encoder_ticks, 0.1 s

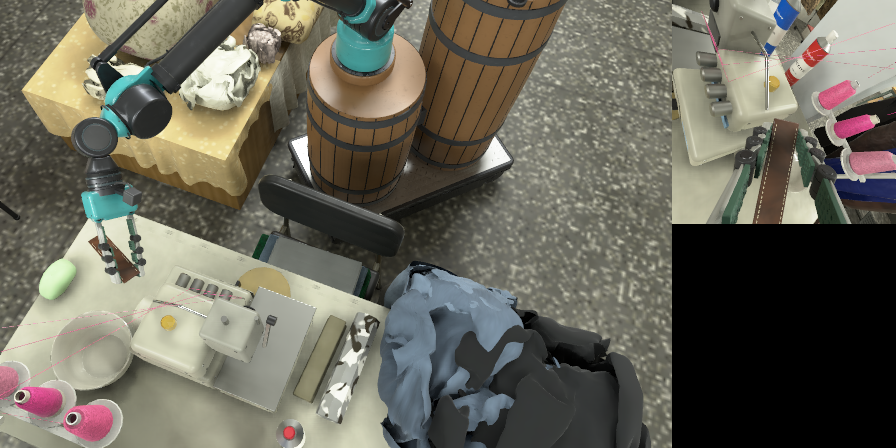R joints -23 44 103 48 62 80, 987 473 255, 17 79 -59, 89 13 44, 33. Camera 789 942 1223, -20 -37 -91, -91 41 3
1786,2552,3223,2594,2755,2957,33

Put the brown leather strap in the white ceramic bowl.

1783,2613,3219,2616,2685,3006,0
